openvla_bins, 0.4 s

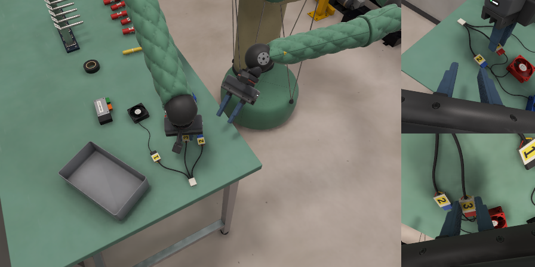R -49 11 981, 2 36 93, -100 7 -1, 23. L 80 -56 963, -48 85 19, -77 -52 36, 34. Camera 1720, -3 -55 -84

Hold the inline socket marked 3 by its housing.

153 129 124 131 174 199 0 113 141 138 128 128 128 79
